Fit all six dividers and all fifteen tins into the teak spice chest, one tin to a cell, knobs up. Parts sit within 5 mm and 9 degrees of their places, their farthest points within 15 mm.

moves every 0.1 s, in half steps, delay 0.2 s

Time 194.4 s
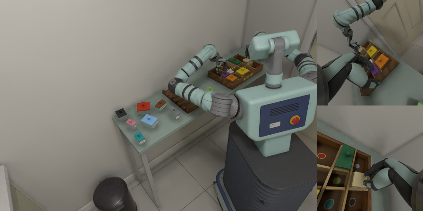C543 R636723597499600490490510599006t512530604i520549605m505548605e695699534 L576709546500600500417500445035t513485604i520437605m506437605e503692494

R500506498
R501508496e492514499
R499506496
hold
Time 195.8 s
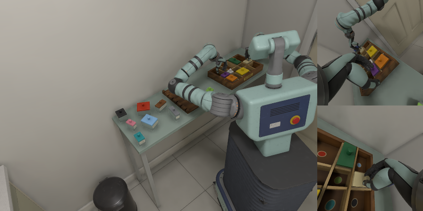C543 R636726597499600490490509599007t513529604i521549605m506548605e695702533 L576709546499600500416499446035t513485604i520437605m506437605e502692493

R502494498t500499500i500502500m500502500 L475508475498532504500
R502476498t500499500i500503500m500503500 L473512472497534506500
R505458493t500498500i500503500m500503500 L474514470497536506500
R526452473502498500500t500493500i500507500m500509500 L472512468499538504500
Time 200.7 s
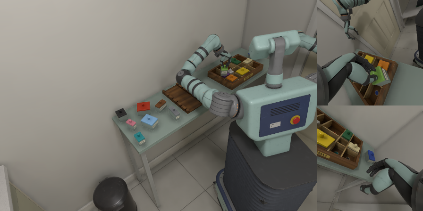C543 R672709567500600500479500598036t512515604i520563605m505563605e735687502 L587704555492600497404492472007t513472604i519452605m505451605e520685507

L567494561504464497500
L567494559504464497500
L567494559504464497500
L567498559504464497500
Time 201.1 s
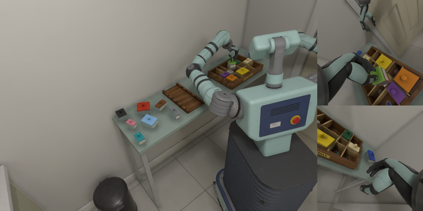C543 R672709567500600500479500598036t512515604i520563605m505563605e735687502 L602703569495600496415494448007t512472604i519452605m505451605e536681513

L564502555506466497500
L558510550506468497500
L547524542504474499500
L534538531504480499500
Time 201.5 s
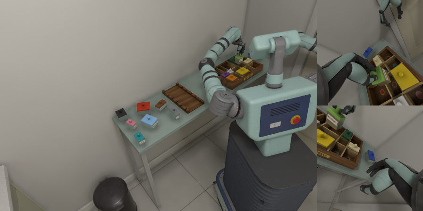C543 R672710567500600500479500598036t512515604i520563605m505563605e735687502 L617703582498600497432497427007t512472604i519452605m505451605e555677515

L518536514
L504526502502496500500
L496512498
L497502496
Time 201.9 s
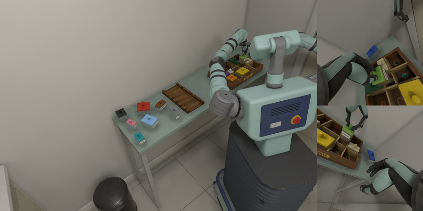C543 R672710567500600500479500598036t512515604i520563605m505563605e735687502 L624710589499600499441498419007t512472604i519452605m505451605e564679515

hold
hold
hold
R498496498
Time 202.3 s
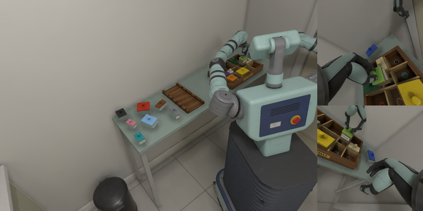C543 R672709567500600500479500598036t512515604i520563605m505563605e735687502 L624712589499600499441498419007t512472604i519452605m505451605e563679515

L497496496
L495496493
hold
hold
hold
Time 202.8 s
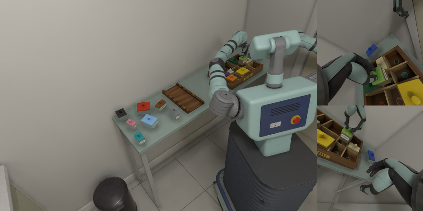C543 R672709567500600500479500598036t512515604i520563605m505563605e735687502 L623712588499600499441498419007t512472604i519452605m505451605e562679515

L500508498496502499500
L502520498494502501500
L500520498496500501500
L498514498
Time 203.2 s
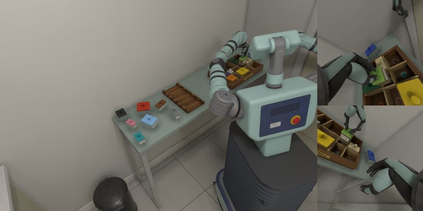C543 R672709567500600500479500598036t512515604i520563605m505563605e735687502 L624714589498600496441496420007t512472604i519452605m505451605e565680514

L499510496
L499508496
L497504496
hold
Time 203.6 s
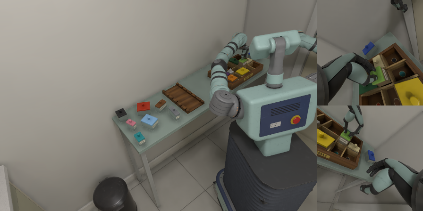C543 R672709567500600500479500598036t512515604i520563605m505563605e735687502 L624718589498600495441495420007t512472604i519452605m505451605e566682514

hold
hold
L499506494500500502500
L499516492
L499520494
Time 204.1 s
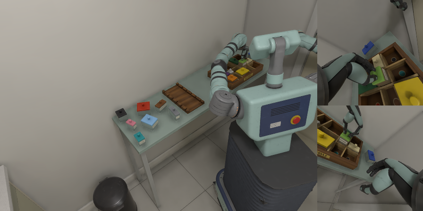C543 R672709567500600500479500598036t512515604i520563605m505563605e735687502 L624718589498600495441495420007t512472604i519452605m505451605e566682514

L497520496t499490497m500505498
L497518496
L499514496
L499508494
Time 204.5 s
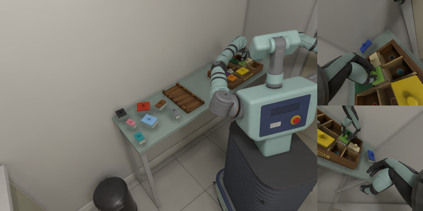C543 R672709567500600500479500598036t512515604i520563605m505563605e735687502 L624724589497600495441494420007t512472604i519452605m505451605e565685514

hold
hold
hold
Lt501495499i500502499m500503499
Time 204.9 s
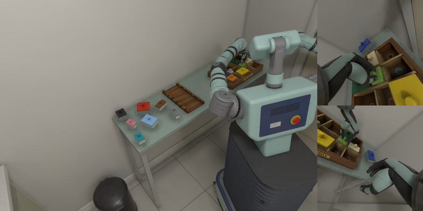C543 R672709567500600500479500598036t512515604i520563605m505563605e735687502 L624726588497600495441495420007t511472604i520452605m506451605e565686514

Lt500499500i500499500m500501500
L499496496t500501500m500499500
Lt500501500i500498500m500498500
Lt500502500i500498500m500497500
Lt500502500i500497500m500497500
Lt501508500i500490500m500491500
Lt501511500i500487500m500488500
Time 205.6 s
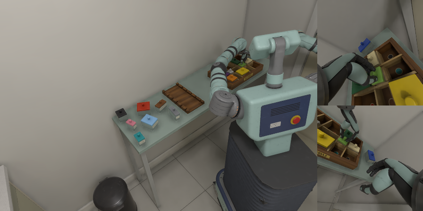C543 R672709567500600500479500598036t512515604i520563605m505563605e735687502 L624725588497600495441494420012t511474604i520450605m506449606e565686514

Lt501509500
hold
hold
hold
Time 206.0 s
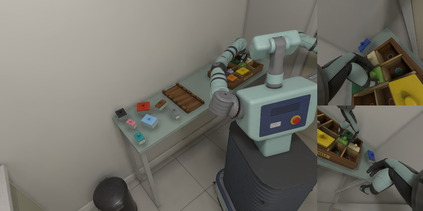C543 R672709567500600500479500598036t512515604i520563605m505563605e735687502 L624725588497600495441494420034t512484604i520437605m506437606e565686514

R497496508
R491496523500502500500 L497494496
R486500545500504500500 L497482496
R483506568500504498500 L497464496
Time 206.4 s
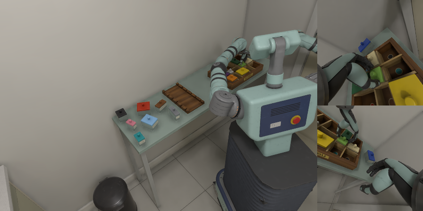C543 R671709570500600500480500598036t512515604i520563605m505563605e733688504 L624725588497600495441495420036t512485604i520436605m506436606e565686514

R479508582502504498500 L480454481
R477510586502506500500 L453454458502498498500
R475512587502506500500e432538562 L431460439e381498501
R472512589502506498500 L419470427502498498500
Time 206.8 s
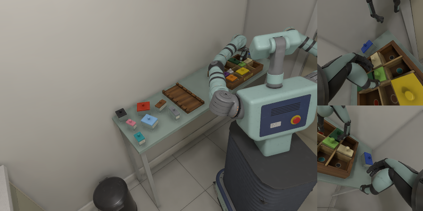C543 R668712587500600499483501599036t512515604i520564605m505563605e722694517 L619717584498600496441496419036t512485604i520436605m506436606e555684515

R475514587 L415478423
R479514586504504499500 L415482423500498500500
R481514584504506501500 L415484423
R480514578504506501500 L417484423498498498500
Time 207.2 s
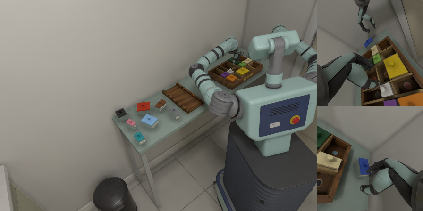C543 R662716607500600499487501599036t512515604i520564605m505563605e706698529 L601712569498600499443498418036t512485604i520436605m506436606e528684510

R481512568504504499500 L417484425498498498500
R485514555502504498500 L419486427500498500500
R491512535 L429492437500498500500
R496510514 L450496453
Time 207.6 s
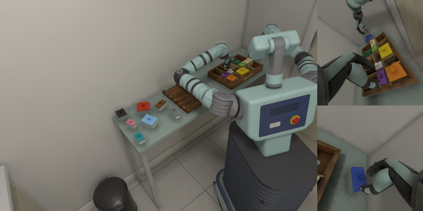C543 R658720623500600499490501599036t512515604i520564605m505563605e691696536 L584709553500600501444500417036t512485604i520436605m506436606e507682498

R500506500 L472498470
R502502498 L490498487
hold
hold
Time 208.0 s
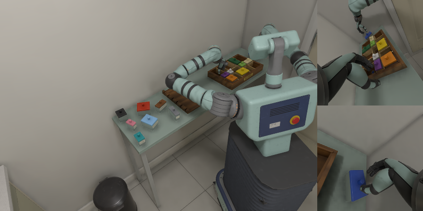C543 R657721625500600499490501600036t512515604i520564605m505563605e689696536 L576709546500600500444500417036t512485604i520436605m506436606e500682492

hold
hold
hold
R499496494
hold
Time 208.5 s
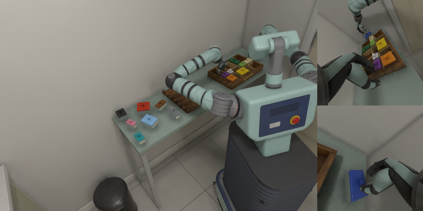C543 R657721625500600500490500600036t512515604i520564605m505563605e689696536 L576709546500600500444500417036t512485604i520436605m506436606e500681492

hold
L500496498
hold
R501498496t500504500i500497500m500498500
R501504496t500509500i500492500m500492500 L500498498
R501512496t500512500i500488500m500489500
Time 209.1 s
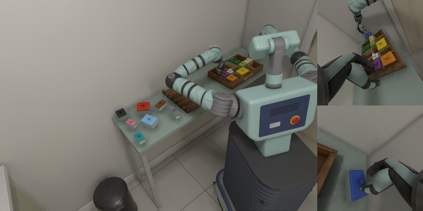C543 R657722625500600500490500600035t512516604i520563605m505563605e689696536 L576709546500600500444500417036t512485604i520436605m506436606e500681492

R500516498502500500500t500511500i500489500m500489500
R500516498t501503499i500498499m500499499
R501514496t501500500i500498500m500499500
R501512496t500499500
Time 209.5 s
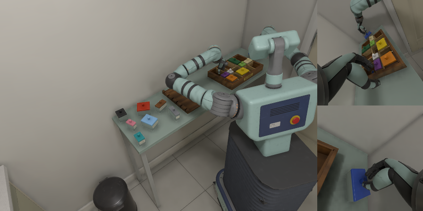C543 R658726625500600500490500600012t513527604i520552605m505552605e690698536 L576709546500600500444500417036t512485604i520436605m506436606e500681492

R499508496t500505499i500496500m500496500
R499502496t501511497i499494498m500494498
Rt500501500i500498500m500499500
R500498498t500501500i500499500
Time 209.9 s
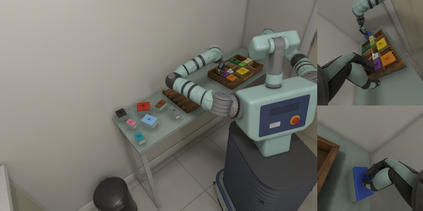C543 R658728625500600500490500600009t513529604i520550605m505550605e690700535 L576709546500600500444500417036t512485604i520436605m506436606e500681492

Rt500505499i499496499m500499500
Rt501511497i499494498m500495498
R501496496t501511496i499494498
Rt502512496i499493498m500495498
Rt501508498i499494498m500496499 L491494491
R499494496500500502500 L472490480
R499492496 L450490465
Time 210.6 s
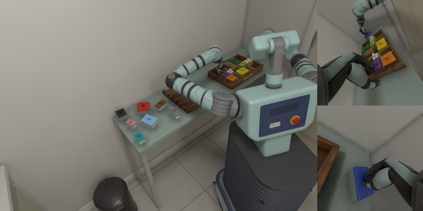C543 R658728625500600500490500600007t513530604i520549605m505549604e690700535 L576709546500600500444500417036t512485604i520436605m506436606e499681491

R499490496t501509497 L429494453
R499478496 L416496445
R499462494 L411496440
R491440489500502500500 L409496440500498500500
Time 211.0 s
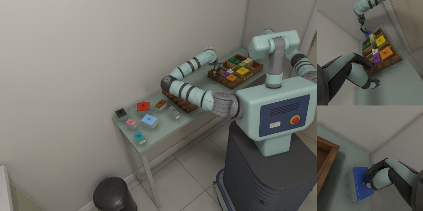C543 R657727625499600500490500600007t513529604i520549605m505549605e690699536 L564708538500600500444500417036t512485604i520436605m506436606e488679476

R478418483 L411498440
R457414470500504500500t502510497i499493498m500496498 L413498440498500500500
R435430457502508500500t502512496m500495498 L415500443
R420452447502508500500t502513495i498492497m500494497 L427502452
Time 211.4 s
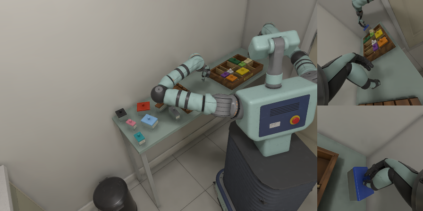C543 R654713623499600500492500600007t513530604i520549605m505549605e688693537 L544708525500600501445501417036t512485604i520436605m506436606e480671448

R413472442500508500500 L448502467
R409488442500508500500t502514495i498491497m500493497 L470502480
R408492444500510500500 L487500492
R409492442500510500500
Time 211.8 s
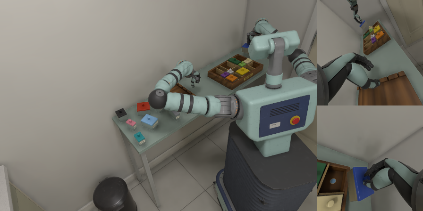C543 R636705611500600502498498600006t513530604i520549605m505549605e682693538 L530709516500600501445501417036t512485604i520436605m506436606e483659431

R409490440502508500500
R409488440502508500500 L502496496
R409490440500510500500
R409492440500510502500
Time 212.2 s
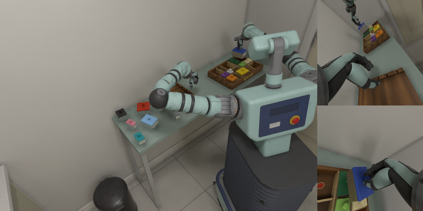C543 R615703598500600503505497600006t513530604i521549606m506549605e671692540 L529709516500600500445500417036t512485604i520436605m506436606e484658431

R411492442502508502500
R413496442502508500500
R418502445500508500500
R431512453500508500500
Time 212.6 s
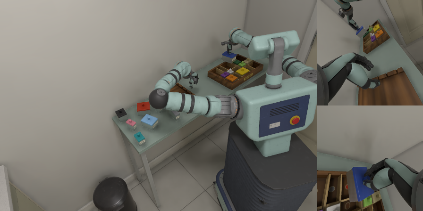C543 R594702585500600504512496599006t513530604i521549606m506549605e655689539 L529709515500600500445500417036t512485604i520436605m506436606e484658431

R445528461500506500500
R465532473
R488528486
R501518496502500502500
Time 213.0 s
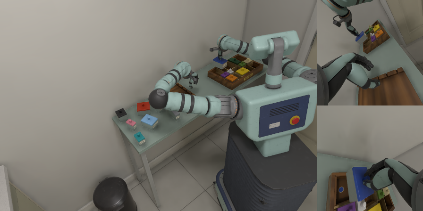C543 R579707576501600505517495598006t513530604i521549606m506549605e644690536 L529709515500600500445500417036t512485604i520436605m506436606e483659431

hold
R502498496t503514495m499493497
hold
hold
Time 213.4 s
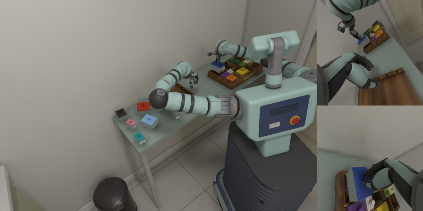C543 R578711575500600505517495598006t513530604i521549606m506549605e644692536 L529709515500600500445500417036t512485604i520436605m506436606e484659431

hold
R504496499
R508496499 L504498497
hold
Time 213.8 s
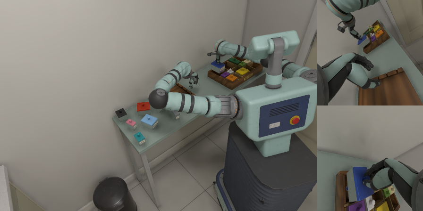C543 R578711575500600505517495598006t514530604i521549606m505548605e644692536 L529709515500600500445500417036t512485604i520436605m506436606e483659431

R504496499
hold
hold
R504508497500502500500
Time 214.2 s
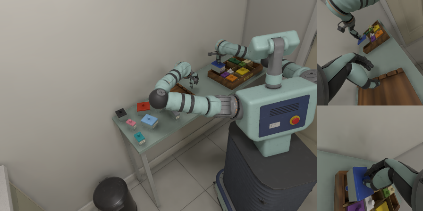C543 R578711576500600505517495598006t514530604i521549606m505548605e644692536 L530709515500600500445500417036t512485604i520436605m506436606e484659431

R504520497500504498500
R502520496
R502514496
R502510496
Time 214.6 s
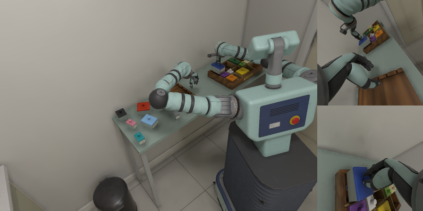C543 R578715576502600505519495598006t514530604i521549606m505548605e644694535 L530709515500600500445500417036t512485604i520436605m506436606e484659431

R504508497
R504504497
hold
hold
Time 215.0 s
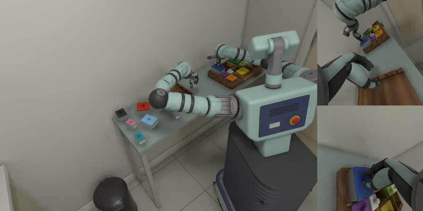C543 R579718575501600505519495598006t514530604i521549606m505548605e645695535 L530709515500600500445500417036t512485604i520436605m506436606e484659431

hold
R502506498i497490496m499495497
R502516498
R502520498
R502520496
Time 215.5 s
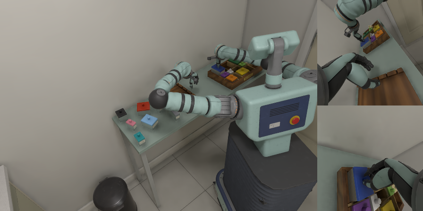C543 R579720576502600505519495598006t514530604i520549606m505548604e645696535 L530709515500600500445500417036t512485604i520436605m506436606e484659431

R502518496
R502516498
R502508498
hold
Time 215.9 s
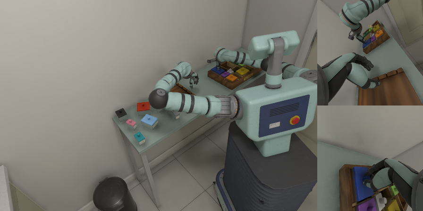C543 R578725575501600505519495598006t513530604i520549606m504547604e645699535 L530709515500600500445500417036t512485604i520436605m506436606e484659431

R502496496
hold
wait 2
Rt501507498i499495498m500498499 L486498484500502500500
Rt500501500i500499500m500499500 L468502468500506500500
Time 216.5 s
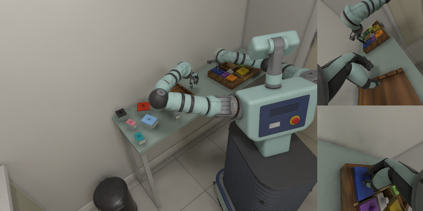C543 R578726575501600505519495598006t513530604i520549606m504547604e645699535 L530709515500600500445500417036t512485604i520436605m506436606e484659431

R502494496t500499500i500501500m500501500 L450508451500510500500
R504490497t500498500i500501500m500502500 L433514439500510500500
R506476497500498500500t500498500i500502500m500502500 L426518434502512502500
R515462492500496500500t500498500i500503500m500503500 L426520434500514502500e517500450
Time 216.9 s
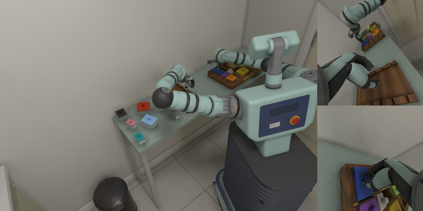C543 R579725575501600505519495598010t513528604i520551606m504549605e645699535 L519712506501600500440501420036t512485604i520436605m506436606e491648419

R545462478498492500500t500492500i500509499m500509500 L428520436498512502500e504522454
R577470466498486502500t500489500i500512499m500513500e584498519 L435522439498512502500e499530460
R596474458498482502500t500490500i500510500m501511501e612480520 L448520449498510502500e498530471
R603476455496480499500e615476513 L461518461498508502500e496522485
